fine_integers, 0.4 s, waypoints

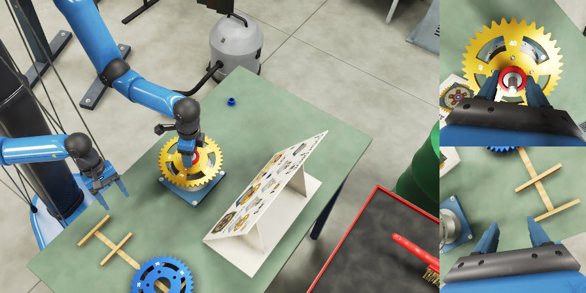R 413 -96 969, 42 -6 -91, -40 -91 -13, 60. L 546 134 1018, 0 0 -100, -31 95 0, 55. Base. Camera 1013 -506 2179, -28 50 -82, 86 51 1
41306,-9582,96851,-29561,6643,-6714,6039,54599,13438,101752,4906,-30996,-52,5514,0,0,0

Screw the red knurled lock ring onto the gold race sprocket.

41368,-9589,96822,-29565,6643,-6702,6039,54696,13379,101633,-8624,-30172,-63,4518,12,-5,2
